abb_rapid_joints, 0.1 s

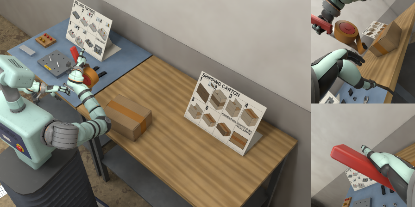R joints 52 4 -48 93 -2 -52 159, 505 196 364, 28 96 3, 96 -28 -6, 0, tips 55 81 66, 18 31 65, 3 33 60. L joints 10 78 -45 122 -30 0 89, 374 228 126, 35 -36 -86, -59 63 -50, 55, tips 13 -7 104, 17 -74 105, 3 -75 105. Torso joints 373. Base. Camera -476 -1155 1643, 53 43 -73, 59 -81 -5
T_ROB_R: MoveAbsJ [51.7,3.6,-47.8,92.9,-1.6,-51.6,159.5], vmax, fine, tool0;
T_ROB_R: g_MoveTo 0.0;
T_ROB_R: Set_thumb [54.9,80.7,65.8];
T_ROB_R: Set_index [17.5,31.3,64.7];
T_ROB_R: Set_middle [3.5,33.0,60.0];
T_ROB_L: MoveAbsJ [10.0,78.0,-44.8,121.5,-30.4,-0.1,88.9], vmax, fine, tool0;
T_ROB_L: g_MoveTo 55.2;
T_ROB_L: Set_thumb [12.7,-6.8,104.5];
T_ROB_L: Set_index [17.5,-74.4,105.4];
T_ROB_L: Set_middle [3.2,-74.9,105.2];
Set_torso [372.8];
Set_base [0.0,0.0,0.0];

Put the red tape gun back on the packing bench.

T_ROB_R: MoveAbsJ [49.9,5.8,-47.2,97.4,4.9,-49.1,158.2], vmax, fine, tool0;
T_ROB_R: Set_thumb [53.8,79.6,66.8];
T_ROB_R: Set_index [18.3,31.8,57.9];
T_ROB_R: Set_middle [4.1,35.8,53.2];
T_ROB_L: MoveAbsJ [8.2,80.3,-42.4,124.9,-24.9,-11.0,93.3], vmax, fine, tool0;
T_ROB_L: g_MoveTo 45.6;
T_ROB_L: Set_thumb [12.7,-10.8,104.5];
T_ROB_L: Set_index [17.5,-69.4,105.4];
T_ROB_L: Set_middle [3.2,-69.9,105.2];
